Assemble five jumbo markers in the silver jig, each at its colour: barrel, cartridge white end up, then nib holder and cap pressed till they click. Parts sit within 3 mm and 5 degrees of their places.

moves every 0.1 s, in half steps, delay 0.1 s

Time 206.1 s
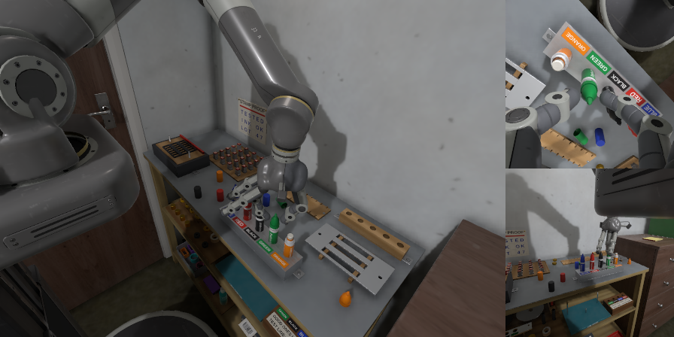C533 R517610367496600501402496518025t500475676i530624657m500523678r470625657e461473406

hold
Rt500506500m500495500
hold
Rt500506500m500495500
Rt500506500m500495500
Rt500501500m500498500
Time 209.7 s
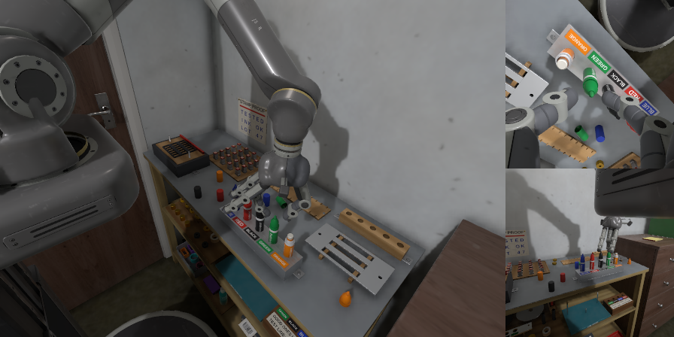C533 R519603365496600501401496516030t500473675i530622660m500526678r470620661e460468403

R566498438500494500500i500502498
R571520431500492500500
R569534433500492500500
R566544438499492498500
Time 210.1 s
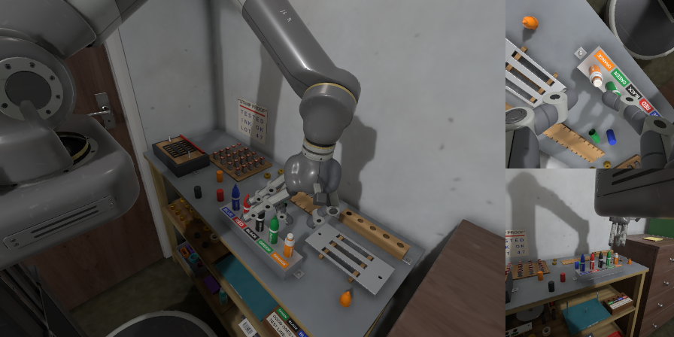C533 R532602353495600501401495511030t500473675i530624657m500526678r470620661e473472398

R564548442499492498500
R562552443499492498500
R560556443500494497500e568564464
R553558450502494499500
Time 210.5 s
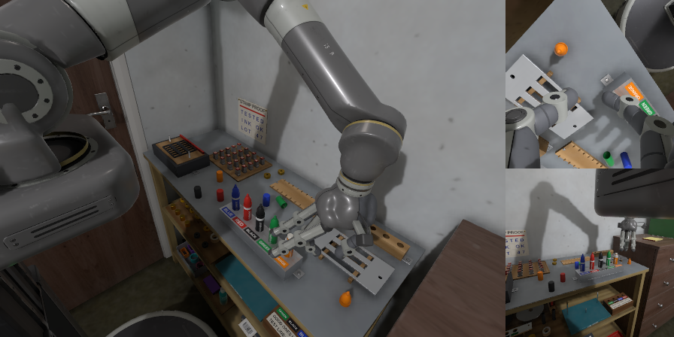C533 R548614338495600500400495504030t500473675i530624657m500526678r470620661e494488388

R543554460499494498500
R530544473
R515532486500498497500
R505516494
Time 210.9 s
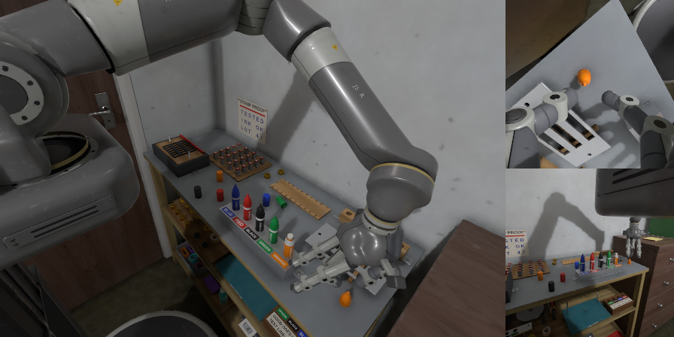C533 R556625330494600500400494501030t500473675i530624657m500526678r470620661e501496383

hold
hold
hold
R501512502
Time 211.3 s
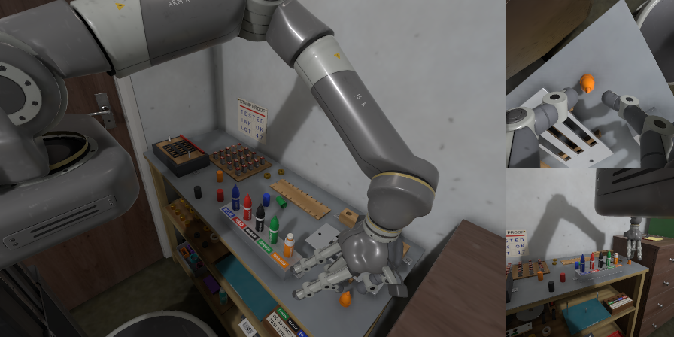C533 R557627330495600500400495500030t500473675i530624657m500526678r470620661e502498382

R502526503
R502532503
R501530502
R500524500
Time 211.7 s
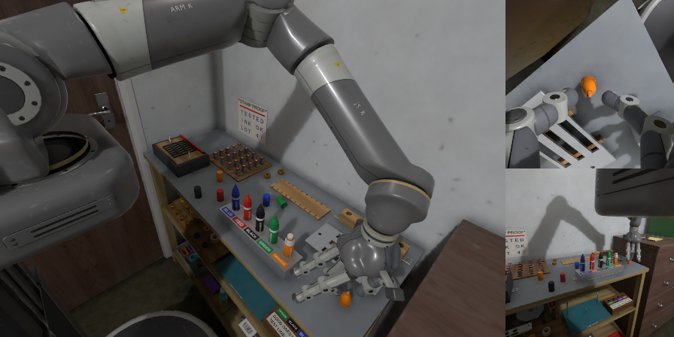C533 R557632330495600500400495500030t500473675i530624657m500526678r470620661e503501382

R500516500
R500508500
hold
hold
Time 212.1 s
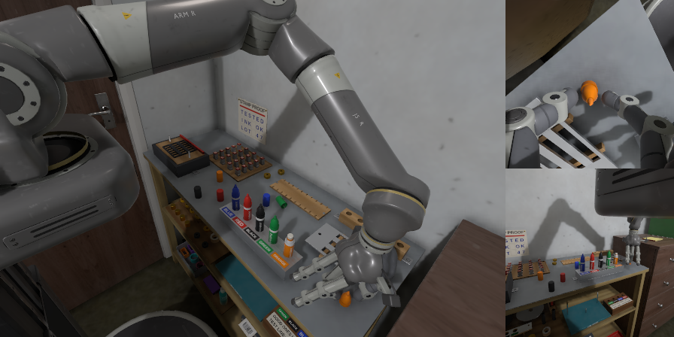C533 R557635330495600500400495500030t500473675i530624657m500526678r470620661e504504382

Rt500503500m500497500
Rt500504500m500496500
hold
Rt500504500m500496500
Rt500504500m500496500
Rt500504500
